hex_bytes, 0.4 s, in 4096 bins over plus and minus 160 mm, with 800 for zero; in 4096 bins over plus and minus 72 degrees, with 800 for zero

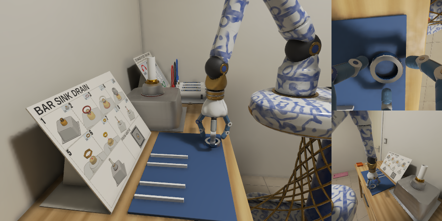R 158 366 683, 0 100 -1, 73 0 -68, 65, tips 0 -40 146, 35 20 147, -35 20 147. Base. Camera 1202, -1 35 94, 100 4 0

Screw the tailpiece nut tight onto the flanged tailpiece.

7FB80487E800800800A498008588007BF7DF80184C7D2800800800800
